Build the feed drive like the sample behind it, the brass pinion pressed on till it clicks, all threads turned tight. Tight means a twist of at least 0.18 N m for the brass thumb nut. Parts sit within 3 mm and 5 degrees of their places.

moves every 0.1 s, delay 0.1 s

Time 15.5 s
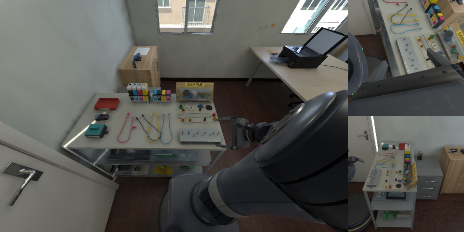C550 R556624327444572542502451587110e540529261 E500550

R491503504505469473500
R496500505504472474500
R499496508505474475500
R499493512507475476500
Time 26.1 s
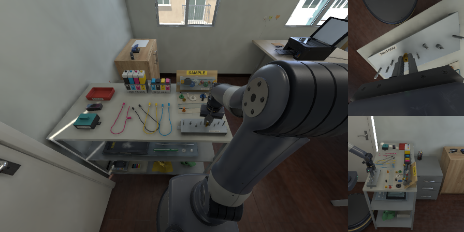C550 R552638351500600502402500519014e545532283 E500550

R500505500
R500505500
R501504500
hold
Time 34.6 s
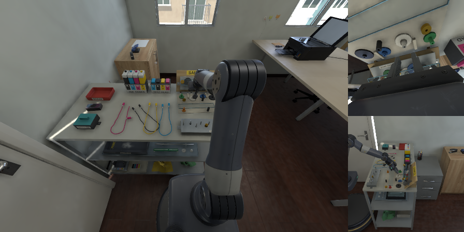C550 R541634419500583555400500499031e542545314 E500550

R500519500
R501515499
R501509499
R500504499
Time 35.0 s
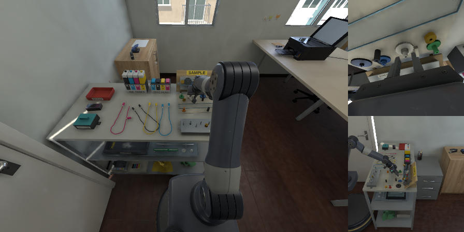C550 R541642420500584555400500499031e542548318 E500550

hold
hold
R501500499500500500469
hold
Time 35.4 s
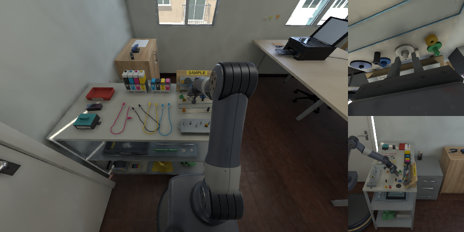C550 R541643420500583555400500499031e541548318 E500550

hold
hold
hold
hold
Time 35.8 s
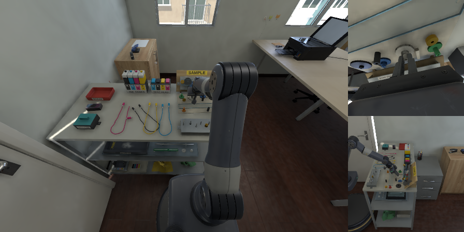C550 R541643420500584555400500499012e541548318 E500550

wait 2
R501491490
R501483479
R502481466
R503484455500501500500
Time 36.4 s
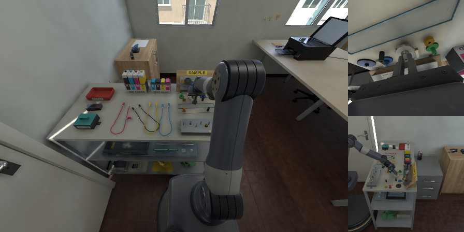C550 R541638411500583555400500499012e542543310 E500550

R504486450
R504487449
R504488448499501500500
R503489449
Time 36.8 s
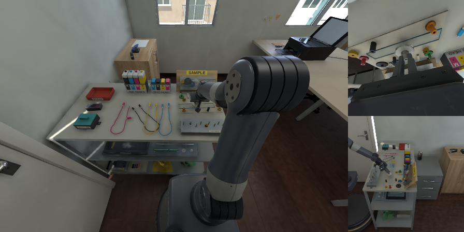C550 R543634392500583555400500500012e542535296 E500550

R503489449
R504488449500501500500
R504489451
R503492454
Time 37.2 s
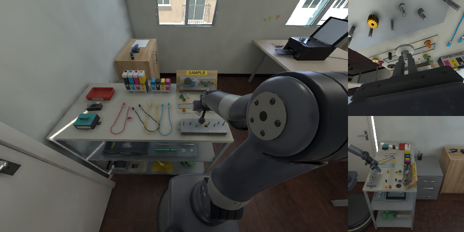C550 R544629369501583556400500502012e543530274 E500550

R502498464
R502503475
R502504487
hold
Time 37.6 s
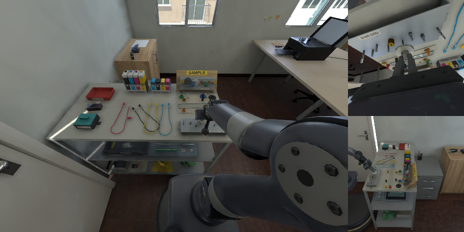C550 R545629355501583555400500502012e543530257 E500550

hold
hold
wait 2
R500500501
R499500501
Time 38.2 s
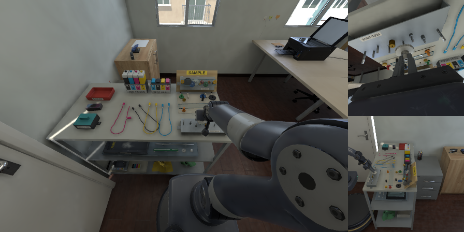C550 R545629355501583555400500502012e543530257 E500550

hold
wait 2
R501501500
R501503500
R501504500
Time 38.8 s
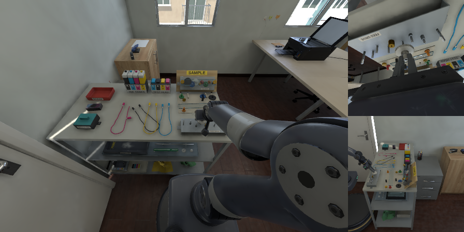C550 R545629356501583555400500502012e543529257 E500550

R501503500
R500503500
R500504500
R500505500
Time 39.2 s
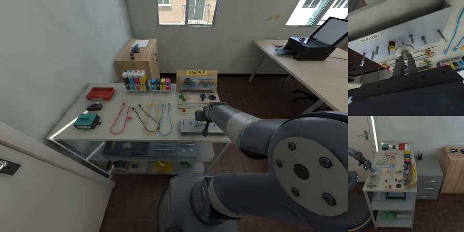C550 R545631356501583555400500502012e543529259 E500550

R501506500
R501505500
R500505500
R500505500
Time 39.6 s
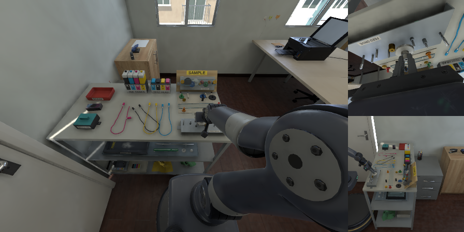C550 R545634356501583555400500502012e543529262 E500550

R501505500
R501505500
R500505500
R500505500
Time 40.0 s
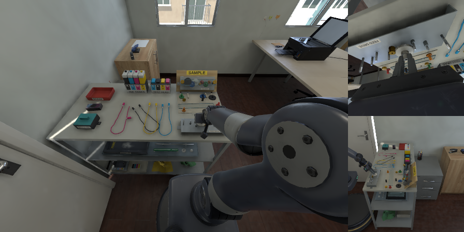C550 R545636356501583555400500502012e543529263 E500550

R501505500
R501504500
hold
hold
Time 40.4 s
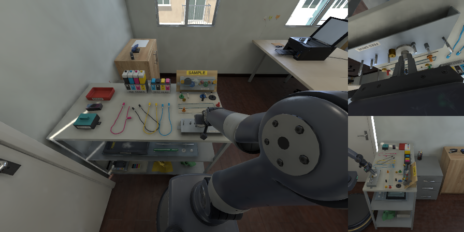C550 R545638356501583555400500502012e543529265 E500550

R500500500501500500510
hold
hold
hold
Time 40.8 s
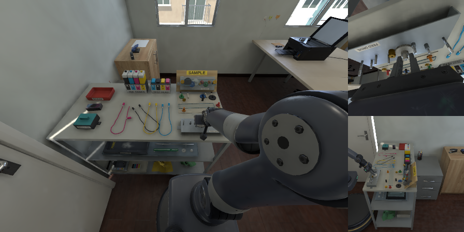C550 R545638356501583556400500502022e543529265 E500550

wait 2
R502490505
R504481513500501500500
R507483528
R509491541500502500503
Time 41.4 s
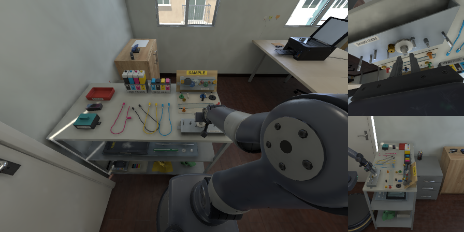C550 R545634358501583556400500503022e543529264 E500550

R511497548
R511499549500502500503
R512499550500502500500
R512499549500502500500
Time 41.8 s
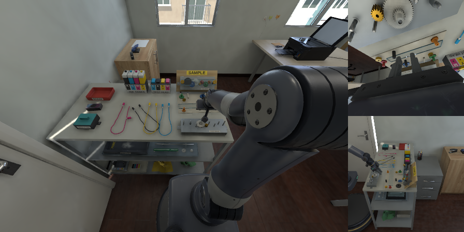C550 R550631381503583555400500506025e544532285 E500550

R511499549501502500500
R511499549501502500503
R511499548
R512499548501502500500
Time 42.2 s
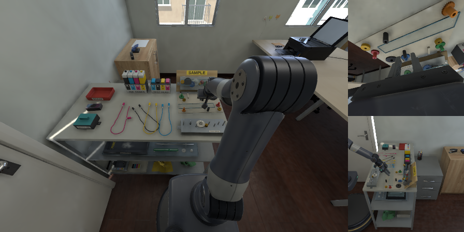C550 R555630402504583555400500508028e546538302 E500550

R511500547501502500500
R510501545
R508505535500501500500
R506508522500501500503
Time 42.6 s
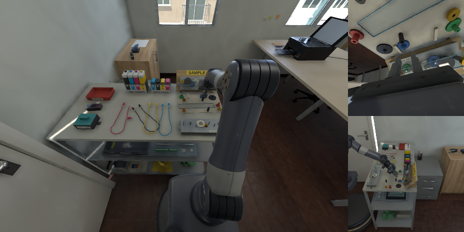C550 R559631420505583555401500510028e548545314 E500550

R503505509501501500500
hold
hold
hold
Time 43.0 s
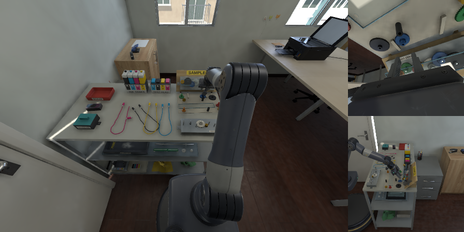C550 R561633427506583555401500512031e548549319 E500550

hold
R500499499
hold
R500499498
R500498498
hold
R500499499
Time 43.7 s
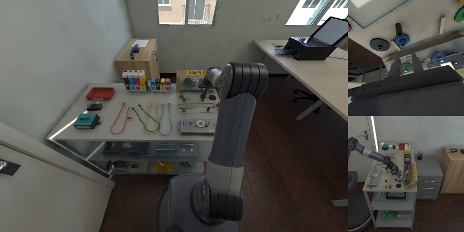C550 R561633426506583555401500512031e548549319 E500550

hold
R500501499
R500507499
R500515499
R501519499
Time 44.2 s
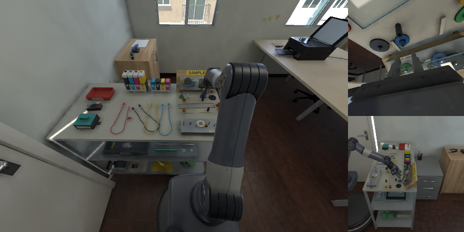C550 R561634426506583555401500512031e548549320 E500550

R501519499
R500515499
R500509499
R500504499
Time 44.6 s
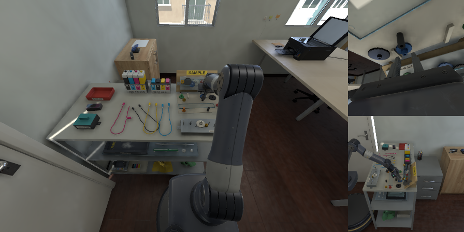C550 R561642426506583555401500512031e549552322 E500550

hold
hold
R500499499500500500469
hold
hold
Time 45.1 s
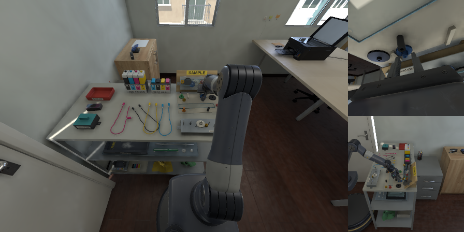C550 R561643426506583555401500512031e549552323 E500550

hold
hold
hold
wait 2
R500487498
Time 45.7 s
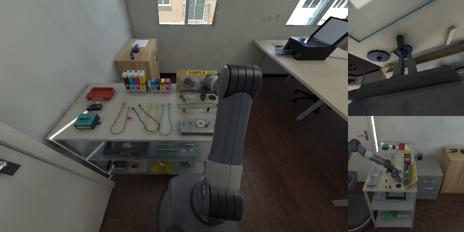C550 R561643426506583555401500512012e549552323 E500550

R499475495
R496469483500498500500
R491471469500497500500
R488477459500496500500
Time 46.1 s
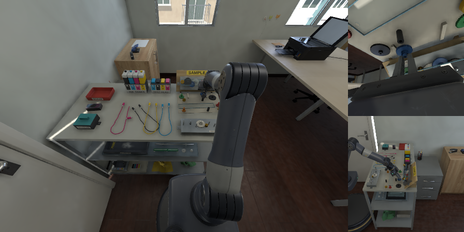C550 R560635423506583555401500511012e548548317 E500550

R486486454500495500500
R486493453500495500500
R486496453500496500500
R485497452499496501500
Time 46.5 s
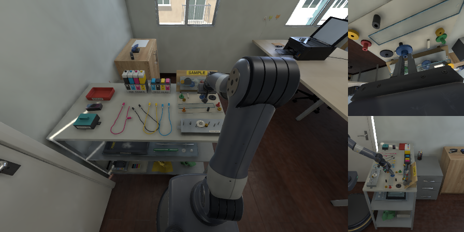C550 R554628404502583556400500504012e546537300 E500550

R486496452499495500500
R486496452500495500500
R485497451500495500500
R485497452499495500500
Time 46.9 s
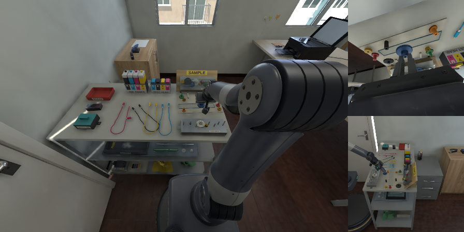C550 R547627383498583556400500497012e544531282 E500550

R486497452499495500500
R486498454500496501500
R487500458500496501500
R490504467500496500500
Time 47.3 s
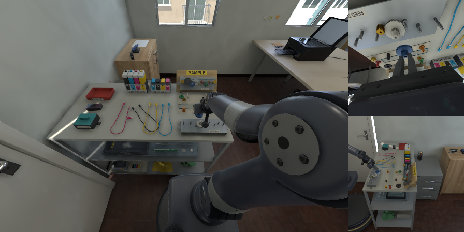C550 R541627363494583556401500490012e543529263 E500550

R493507478
R497505490499499500500
R500502497
hold
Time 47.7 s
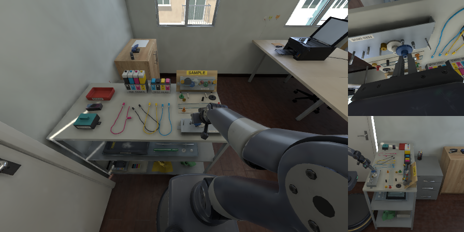C550 R537629352492583556401500486012e543530254 E500550

hold
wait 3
R501500501
hold
hold
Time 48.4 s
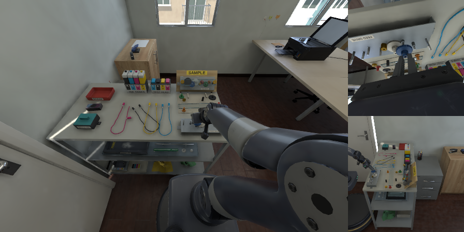C550 R537629352492583555401500486012e543530254 E500550

R500500500
hold
R500501500
R500503500
R500504500
R501504500
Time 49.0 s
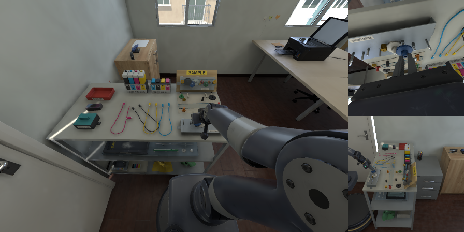C550 R537630352492583555401500486012e543530255 E500550

R501503499
R500503499
R500504500
R501505500
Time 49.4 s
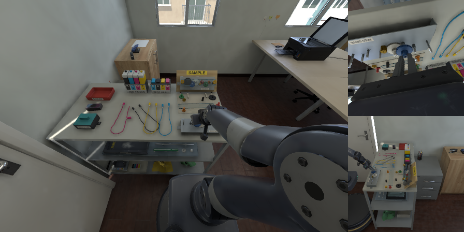C550 R537632352492583555401500486012e543530256 E500550

R501505500
R500505500
R500505500
R501504500
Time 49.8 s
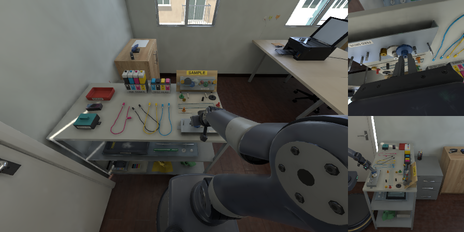C550 R537634352492583555401500486012e543529258 E500550

R501504500
R500505500
R500504500
hold
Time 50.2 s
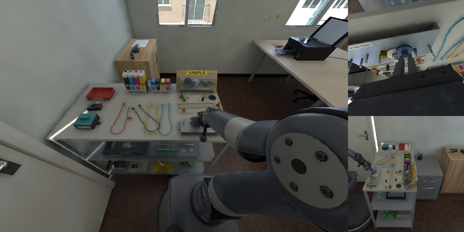C550 R537636352492583555401500486012e543529260 E500550

hold
R501501499500500500510
hold
hold
hold
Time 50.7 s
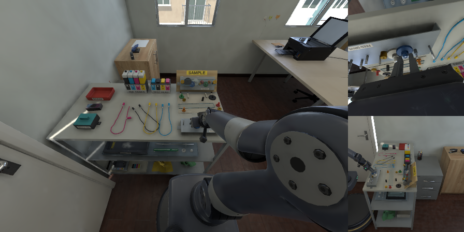C550 R537636352492583555401500486021e543529261 E500550

hold
hold
R505490508500501500500
R510482518500503500500
R518486531500505500500
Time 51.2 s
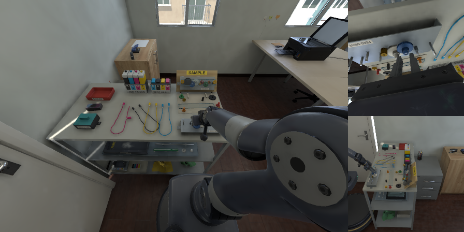C550 R539633356493583556401500488022e543529261 E500550

R525493542500506500503
R528499548500507500500
R528501548500507500500
R528502547500507500500
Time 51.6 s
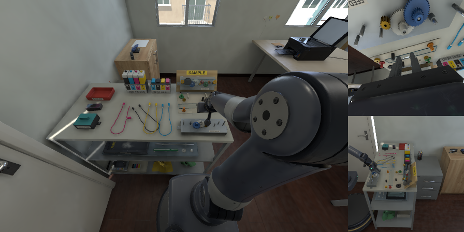C550 R549631373498583555400499497025e544530273 E500550

R528502547501507500500
R529502548501508500500
R528501547500508499504
R527501547500507499500
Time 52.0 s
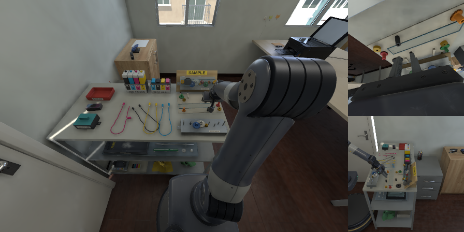C550 R562631394504583555400499508025e547534292 E500550

R528502548501507500500
R528503546501507500500
R525504542500506500500
R519507532500505500500
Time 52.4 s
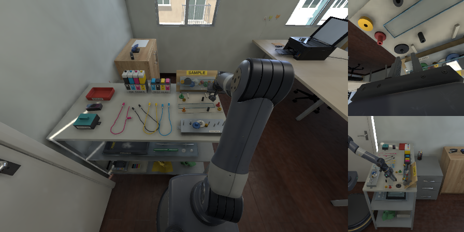C550 R574632414510583554402500518029e552543309 E500550

R514509522501504500500
R507505511
R502501503
hold
